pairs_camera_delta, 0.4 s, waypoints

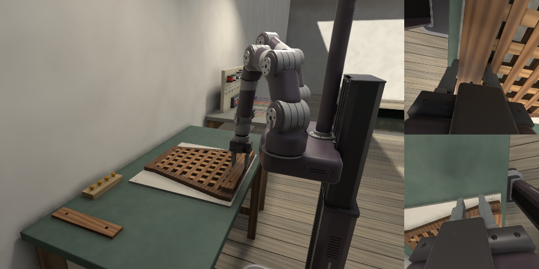R 244 -30 1413, -1 94 33, 92 13 -36, 28. L 175 143 1140, -1 94 33, -92 -13 36, 50. Base. Camera 566, 1 -94 -33

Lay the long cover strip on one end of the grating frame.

R: position x=+0 y=+0 z=+0 rotation rx=-0.1 ry=+0.0 rz=+0.0 | L: position x=-1 y=+3 z=+1 rotation rx=+0.1 ry=+0.0 rz=+0.1 grip=-10 | base forward=+0 left=+0 turn_left=+0.0
